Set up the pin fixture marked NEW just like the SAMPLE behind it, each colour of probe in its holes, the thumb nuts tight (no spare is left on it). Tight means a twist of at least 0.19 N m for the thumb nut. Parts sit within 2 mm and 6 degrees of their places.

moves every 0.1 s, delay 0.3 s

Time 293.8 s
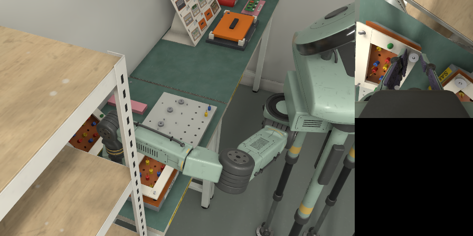C545 R452754437500600500403500476032e535700401

R500501500500484500500
R500500500500495500500
hold
hold
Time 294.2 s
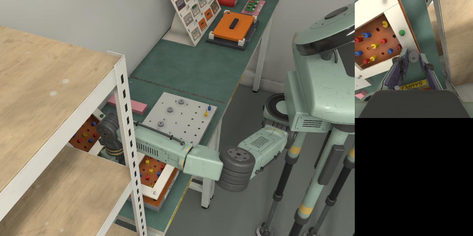C545 R452753436500600500429500430023e536698402

hold
R500500500500501500490
hold
hold
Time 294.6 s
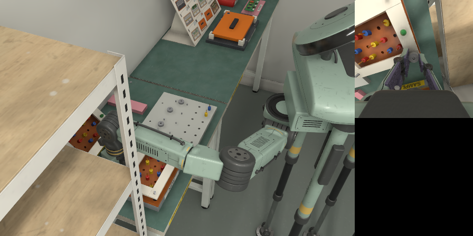C545 R452753436500600500430500429022e536698402

R499500500500522500500
R499500500500545500500e498510497
R499500500501555500500
R500500500501555500500e498512496
